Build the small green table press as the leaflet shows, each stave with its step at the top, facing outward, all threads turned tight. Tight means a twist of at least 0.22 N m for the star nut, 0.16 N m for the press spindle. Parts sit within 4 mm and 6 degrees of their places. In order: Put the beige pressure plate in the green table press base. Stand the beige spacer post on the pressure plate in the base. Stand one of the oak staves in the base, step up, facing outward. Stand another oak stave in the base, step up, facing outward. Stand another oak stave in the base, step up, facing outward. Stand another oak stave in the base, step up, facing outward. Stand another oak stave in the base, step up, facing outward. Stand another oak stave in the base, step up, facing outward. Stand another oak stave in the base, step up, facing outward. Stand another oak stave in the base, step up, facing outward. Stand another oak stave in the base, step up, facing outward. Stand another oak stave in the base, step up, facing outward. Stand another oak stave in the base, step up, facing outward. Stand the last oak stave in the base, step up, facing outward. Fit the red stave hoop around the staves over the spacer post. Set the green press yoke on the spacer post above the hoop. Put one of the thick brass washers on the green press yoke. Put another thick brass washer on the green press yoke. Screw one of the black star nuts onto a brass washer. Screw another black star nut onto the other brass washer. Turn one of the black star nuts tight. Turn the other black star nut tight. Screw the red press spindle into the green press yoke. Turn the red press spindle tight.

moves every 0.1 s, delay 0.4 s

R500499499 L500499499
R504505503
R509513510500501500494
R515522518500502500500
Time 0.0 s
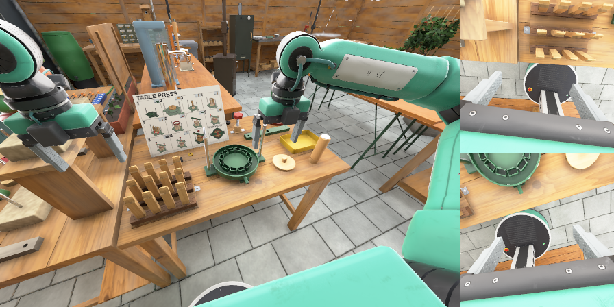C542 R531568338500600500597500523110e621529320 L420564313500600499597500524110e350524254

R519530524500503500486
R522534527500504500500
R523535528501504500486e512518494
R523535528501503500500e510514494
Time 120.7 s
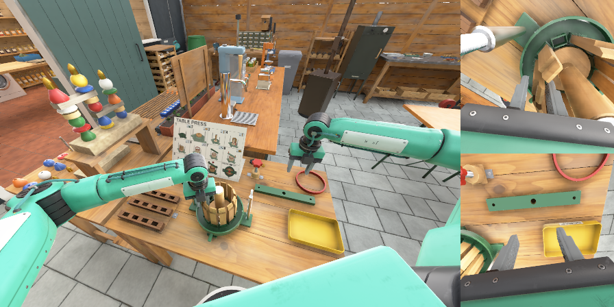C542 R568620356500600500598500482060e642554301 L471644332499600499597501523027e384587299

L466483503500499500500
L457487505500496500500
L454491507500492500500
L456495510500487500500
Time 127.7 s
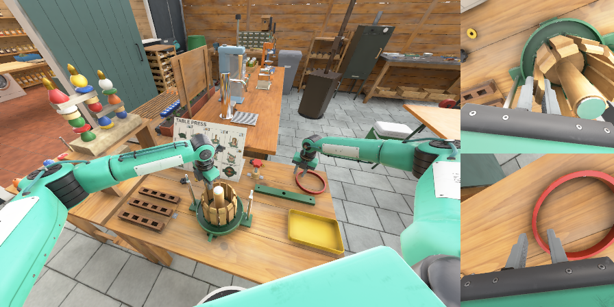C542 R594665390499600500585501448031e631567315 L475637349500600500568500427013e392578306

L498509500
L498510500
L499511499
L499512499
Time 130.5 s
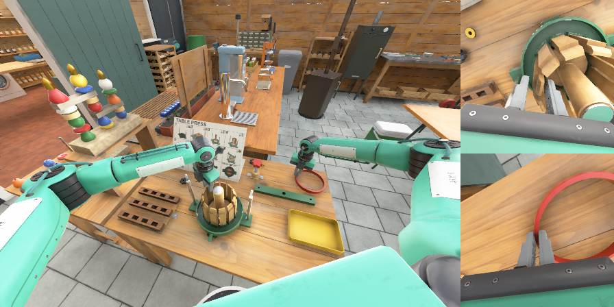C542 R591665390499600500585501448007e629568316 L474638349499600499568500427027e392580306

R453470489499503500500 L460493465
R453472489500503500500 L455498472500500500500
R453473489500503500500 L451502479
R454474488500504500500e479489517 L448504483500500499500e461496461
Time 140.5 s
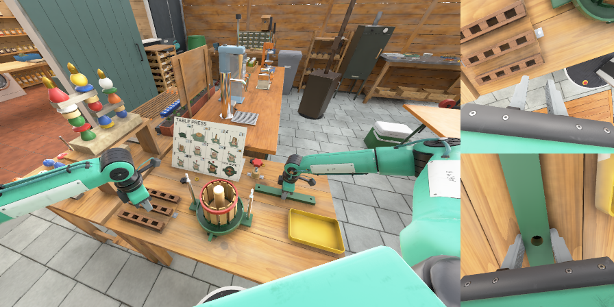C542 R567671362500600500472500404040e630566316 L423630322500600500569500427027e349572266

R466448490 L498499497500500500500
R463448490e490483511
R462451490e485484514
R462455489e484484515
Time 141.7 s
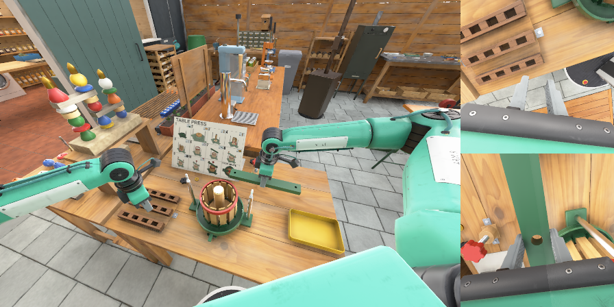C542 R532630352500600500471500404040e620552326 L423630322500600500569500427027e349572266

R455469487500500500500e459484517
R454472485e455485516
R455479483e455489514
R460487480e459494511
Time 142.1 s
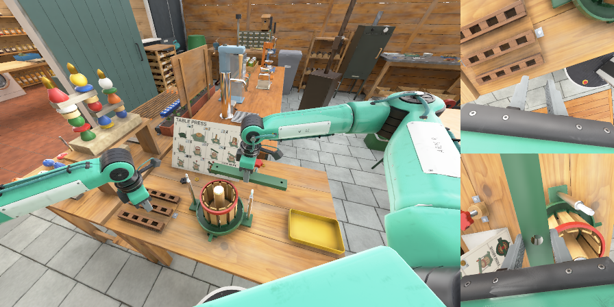C542 R513616348500600500471500404040e606545334 L423630322500600500569500427027e349571265

R471495483e469496507
R483499488e480499504
R494499493e490501502
Re498501501 L502499499
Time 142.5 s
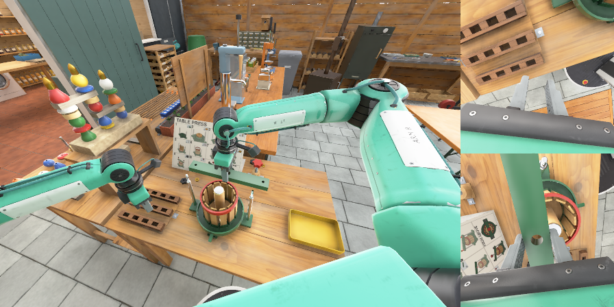C542 R494609341501600500471500404040e588540341 L424631322500600500569500427027e349572266

hold
hold
hold
R500494499
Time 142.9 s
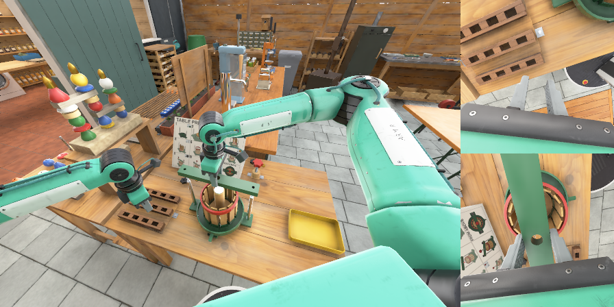C542 R487610337500600500471500404040e578540343 L424630322500600500569500427027e350572265

R500496499500500499500
R501498500499499498500
R501501500499499497500
R501502500
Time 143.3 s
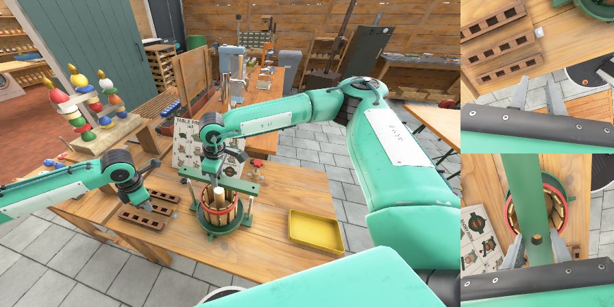C542 R487610337500600500471500404040e579540343 L424631322500600500569500427027e350572266

R501500499
hold
hold
hold
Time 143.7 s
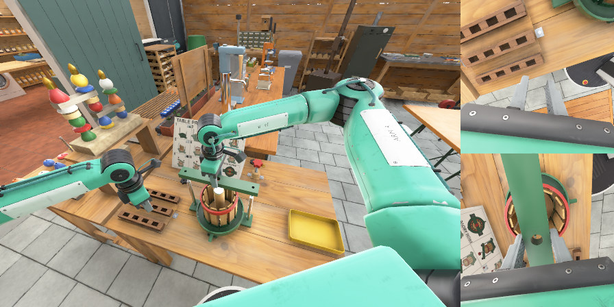C542 R487612338504600499472500404040e577541344 L424631322500600500569500427027e349572266

hold
hold
R502494498
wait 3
R500500499
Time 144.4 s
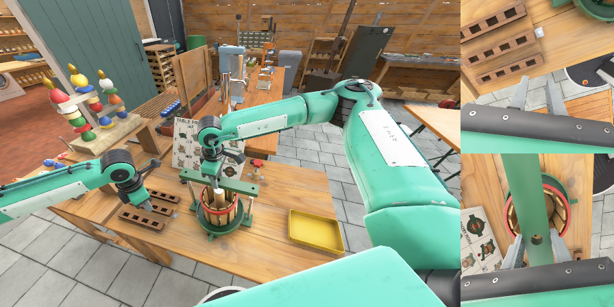C542 R487613338503600499472500404040e577542344 L424631322500600500569500427027e350572266

R501506499e498505501
R501509498e496505501
R501508498e497505501
R501506499e498506501
R501505499e498505501
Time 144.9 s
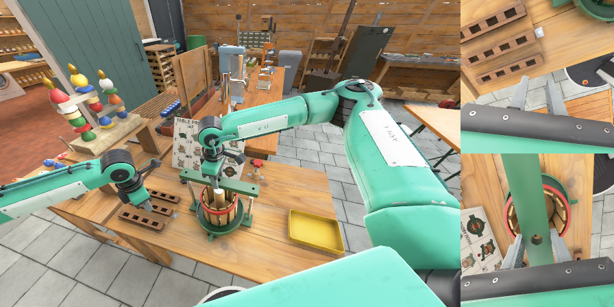C542 R487614338503600499472500404040e577542344 L424631322500600500569500427027e350572266

Re499502501
R501502498500500500518
hold
hold
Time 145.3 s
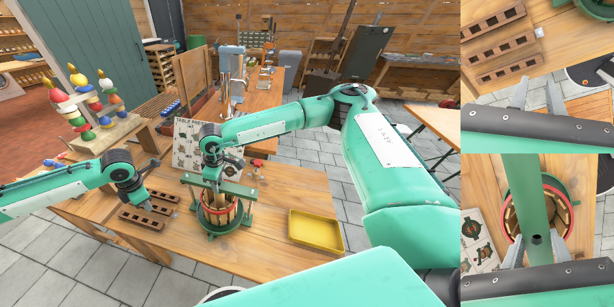C542 R487620338503600499472500404040e576545345 L424630322500600500569500427027e350572266

hold
R502498500 L501500501
R502489499 L504504511500498500500
R503480501 L508510524500497500504
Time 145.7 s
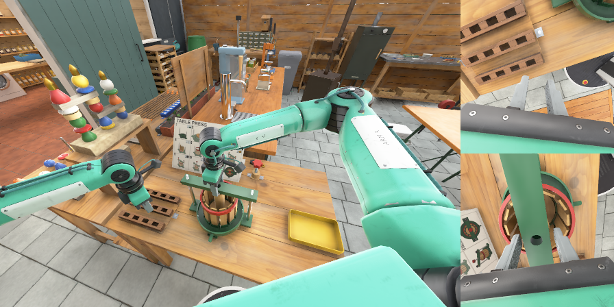C542 R487622338503600499472500404058e576547346 L424631322500600500569500427027e349572266

R509480513e510489496 L511516536500496500500
R518485526500501500500e519491494 L512521543500495500507
R526491537500507500500 L513524546500494500500e526513532
R530497543500513501496 L514525545501494500505e529512532
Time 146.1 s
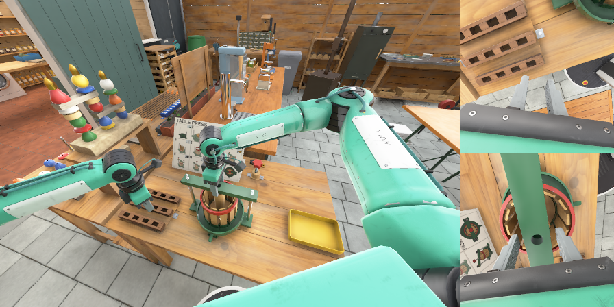C542 R487620338503600499472500404058e576546345 L424632324500600500569500428027e351573268

R532504545501517501500 L517526544501494500500e531512531
R533509544501519500495 L520526542501494500504
R532512544501519500500 L523525542501494500500
R531515543501519500500 L524524542501494500500
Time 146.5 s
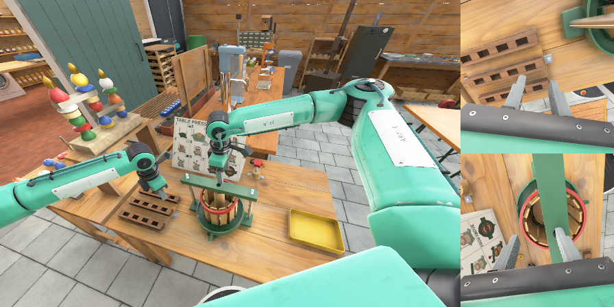C542 R494613348503600499468500405058e584541343 L429640341500600499574499433037e360577280

R531518542501519500500 L525524542501494500500
R530520541501519500496 L525524541501494500500
R530521540501520500500 L523524539501496500500
R531521540502520500500 L520523536501497500500
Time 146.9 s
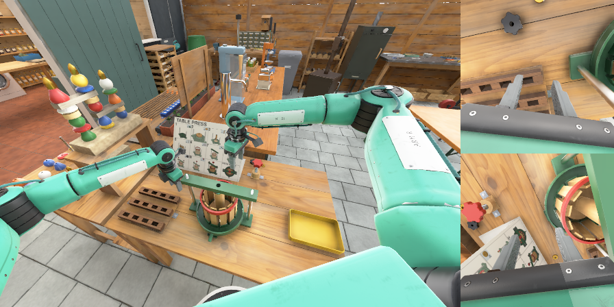C542 R507617367502600498444500417052e594545340 L437652360500600499580499440046e374583293

R531523539502519500500 L515517527
R530524538501519500497 L510510518
R528528535501519500500 L503504508
R526532532502518500500 L500501501
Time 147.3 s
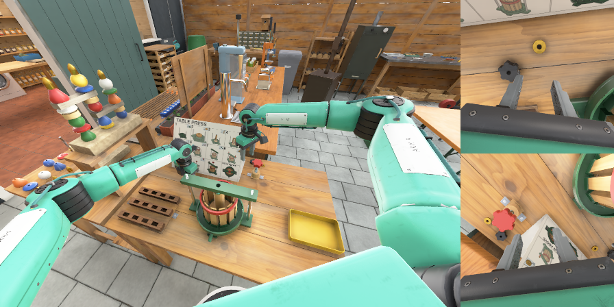C542 R521626386501600498422500437049e598550339 L447663377500600499584499446046e393589303

R525538526502515500500e490522504
R522543520501510500500e487524504 Le503498502
R518547513501505500500e486528504
R512545507e486528503
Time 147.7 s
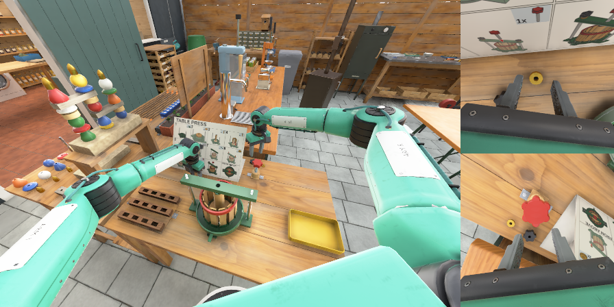C542 R534637402500600498408500462046e597557339 L452669386500600499585500447046e406592308

R507536501e488522502
R503523499e491515501 L499498499
R500511498
hold
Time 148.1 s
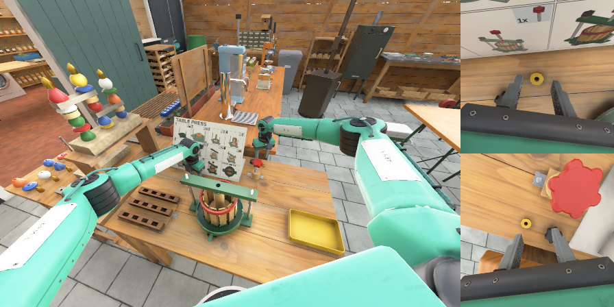C542 R544655412500600499403500477046e594567340 L451669386500600500585500447046e405591308

hold
hold
hold
hold
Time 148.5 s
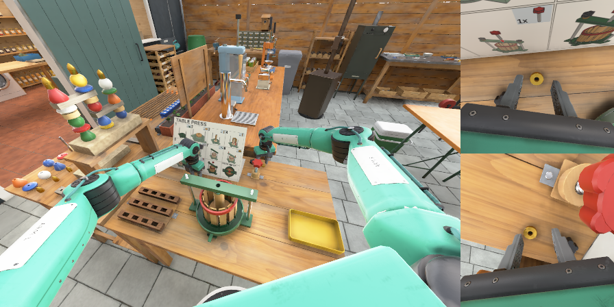C542 R547667413500600500403500477046e592573340 L451669386500600500585500447046e405591308

R498498499
L498499498
R498498498
hold
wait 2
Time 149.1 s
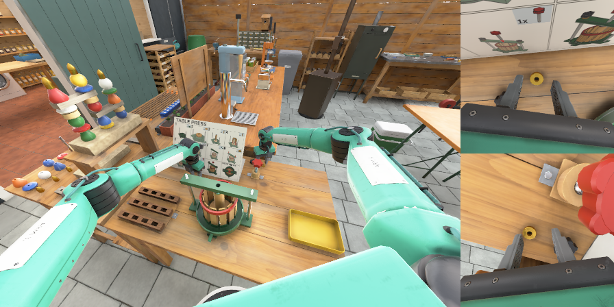C542 R546667413500600500403500477046e591573340 L451669386500600500585500447046e405591308

R505503501 L499504498
R510507502 L499509498
R509509501 L499510497
R505508500 L499508497
R501505499 L499505498
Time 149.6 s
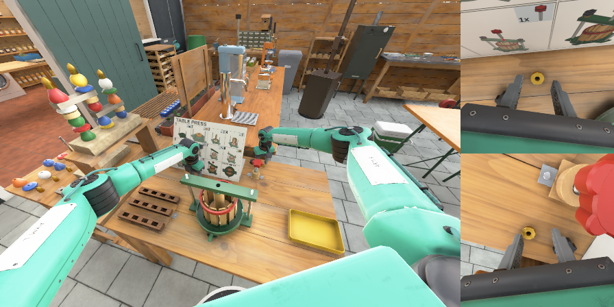C542 R546667413500600500403500477046e591573340 L451669386500600500585500447046e405591308

R500502499 L499502499
hold
hold
R499499499500500500467 L500499499501500500467
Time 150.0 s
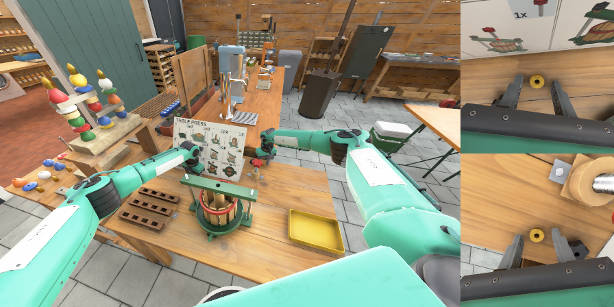C542 R550671414500600500403500477046e591576340 L451673385500600499585500447046e406593307

hold
L499499498500500500500
hold
R500496498 L499497499
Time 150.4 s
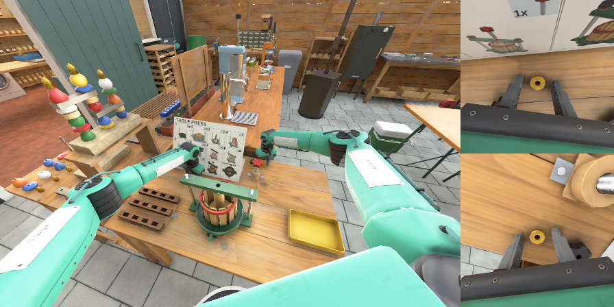C542 R550672414500600500403500477046e591576340 L451674386500600500585500447046e406593307

R500485498500501500500 L499489497500499500500
R499471498500502500500 L499479494
R497458494500504500500 L498466488500497500500
R495450490500506500500 L498458482500496500500e477481497
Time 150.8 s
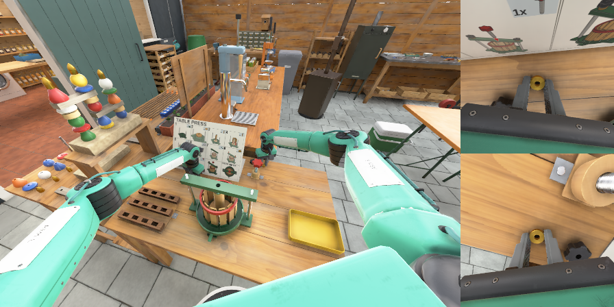C542 R550672414500600500403500477023e591576340 L451674386500600500585500447023e406593307

R493448483500507500500 L498453478500495500500e475478496
R490450477500507500500 L499452476499495500500e477481494
R487456471500507500500 L502452475499494500500e481480496
R485462465499506500500 L505452475499494500500
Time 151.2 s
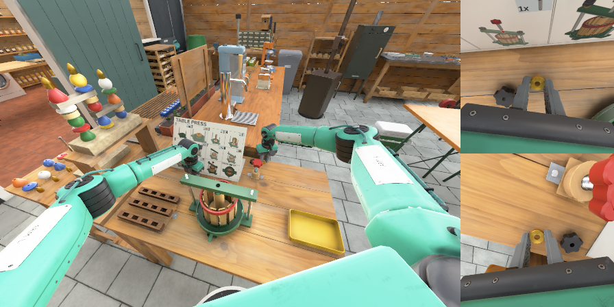C542 R549662413500600500402500480023e595570339 L451666383500600500586500450023e401590306

R483467459499506500500 L507452475499495500500
R482471456499507500500 L508453474499495499500
R481475454499507499500 L508454472500494499500
R480478453499507500500e506486495 L508456470499495500500
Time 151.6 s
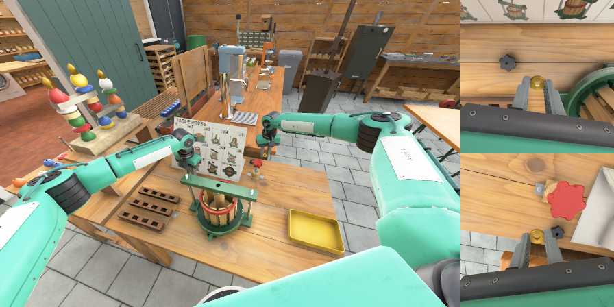C542 R546641404500600501400500491023e604558336 L451646374499600501590501456023e390581304

R481479452499507500500 L506460468499495500500
R482480451499507500500 L505467467499495500500
R482480451499506500500 L503479472499496500500e491490495
R482479451499506500500 L501490479499498500500
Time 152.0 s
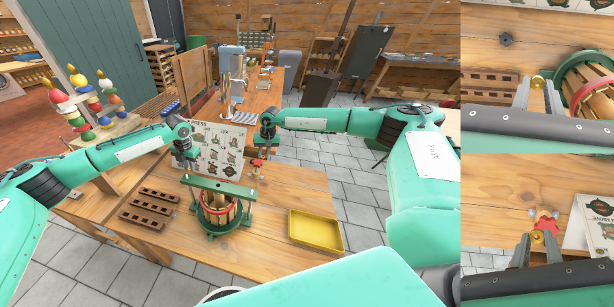C542 R538629387500600501400500500023e611551332 L454626364500600501593500464023e383573302

R482479452499507500500 L500496489
R482480451499507500500 L500499496
R482481451499507500500e493488502
R483483450499507500500e491487503
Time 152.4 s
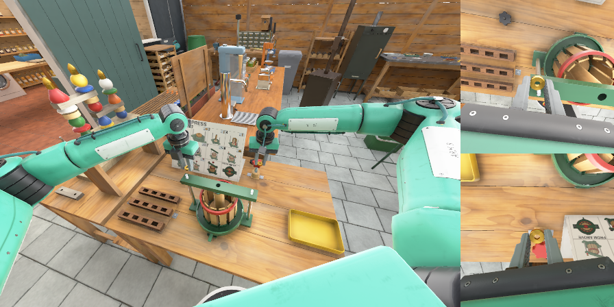C542 R531620367500600500401500510023e614546329 L456613352500600500596500470023e379567300

R484489451500506500500e488489505
R484494454500505500500
R487500465499504500500
R492503477
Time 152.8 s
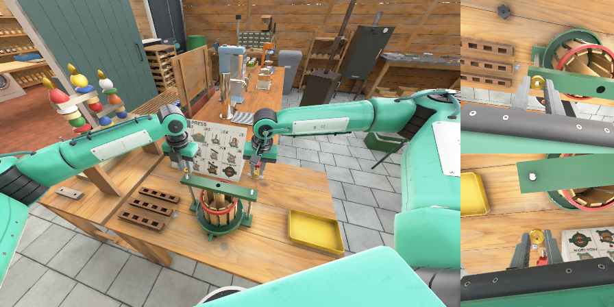C542 R523612346500600500402500521023e613541329 L457612349500600499596500471023e379567300

R496503488
hold
hold
hold
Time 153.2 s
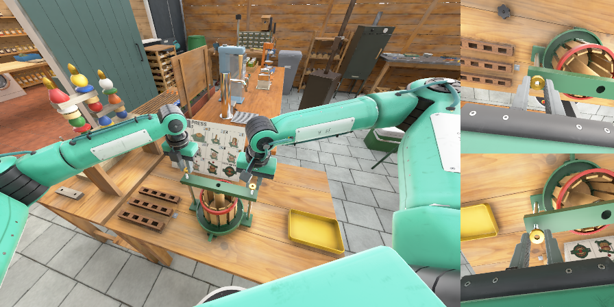C542 R517609329500600501404500528023e608537332 L457612349500600500596500471023e379567300

hold
hold
hold
R500500499
hold
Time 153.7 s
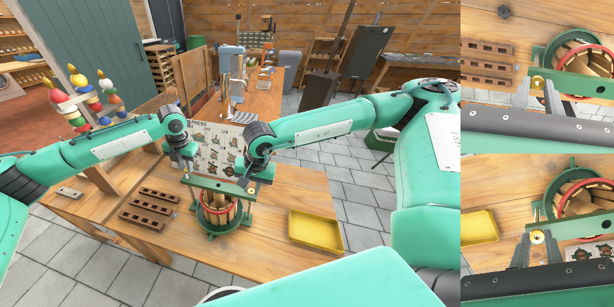C542 R516610326500600500404500529023e607538332 L457612349500600500596500471023e379567300

hold
R500499499
hold
R501500501 L499500495
R503501505 L498503489
R504502507 L498505489
R504502507 L499506493
R502502505 L500505497
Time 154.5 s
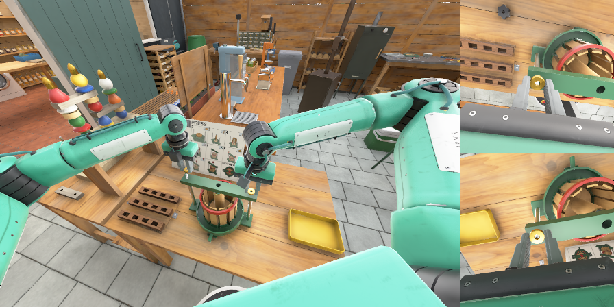C542 R516610326500600500404500529023e607538332 L457612349500600500596500471023e379567300

R501503501 L500505499
R500505499 L500504499
R500505498
R499503499
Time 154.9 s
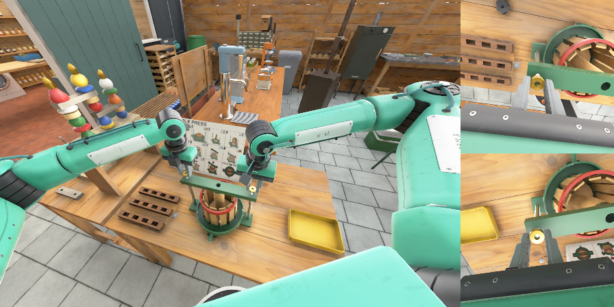C542 R518611329500600500404500529023e609539331 L456614346500600500596500471023e377568299

R500501499
R500500499
hold
hold
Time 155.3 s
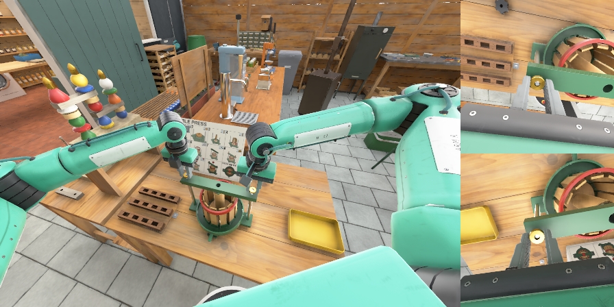C542 R518613329500600500404500529023e609540331 L456616346500600500596500471023e377569298

R500503499 L499503499
R500507499 L499507499
R500508499 L500508499
R500506499 L500506499
hold
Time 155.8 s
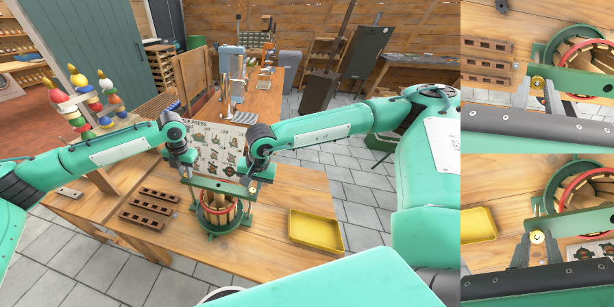C542 R518614329500600500404500529023e609540332 L456616346500600500596500471023e377569298

R500500499500500500519 L500500499501500500519
hold
L500500499500500500500
hold
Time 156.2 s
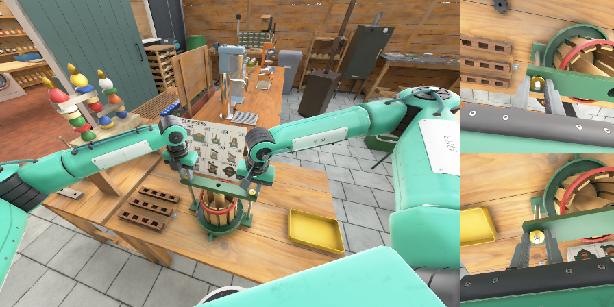C542 R518617329500600500404500529023e609542332 L456619346500600499596500471023e377571298

hold
hold
R499489499 L500489499
R501481501500501500500 L499481502500498500500
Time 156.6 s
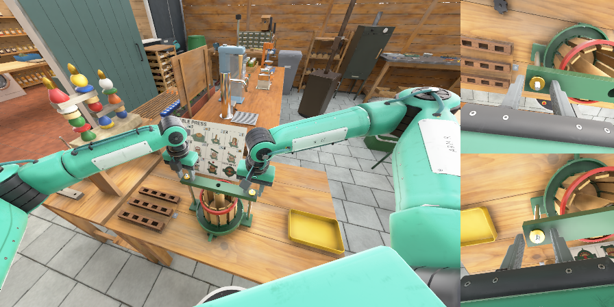C542 R518617329500600500404500529042e609542332 L456619346500600500596500471042e377571298

R506485511500504500500e507492494 L497486514500491500500
R512494525499508500500 L494500527500483500504
R517503538499512500500 L491514538500475500500e512503508
R519509545499514500503 L487524542500470500508
R520512547499515501500 L483533537501469500500
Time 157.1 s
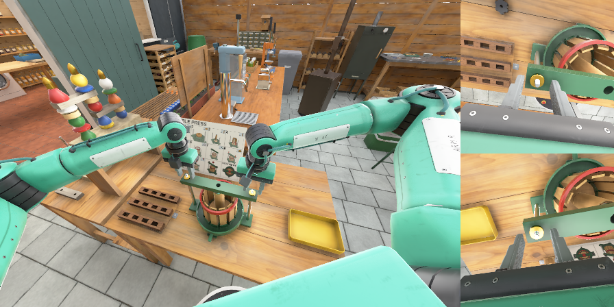C542 R518613330500600500404500529042e610541331 L456615347500600500596500472042e377569298

R519514546499515501500 L481540530501469500505
R518516545499515501500 L479545522501468500500
R517518545499515501503e498509503 L479547517501468499505
R516521545500514501500 L480548517501469499500
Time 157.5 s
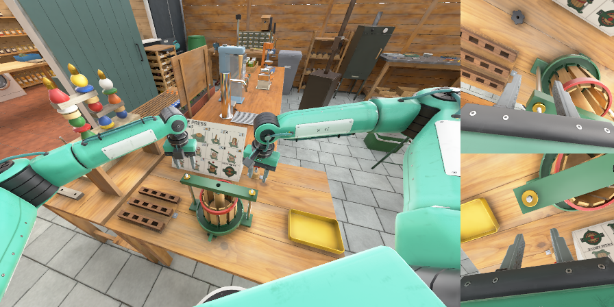C542 R525614345500600498410500544045e615542328 L452620362500600499600500506050e381571302

R515522544500514501500 L481548519501471500500e511520501
R515524543499515501500 L482546519501481500500
R515525543499515501505 L484542517
R513526543500515501500 L487532511
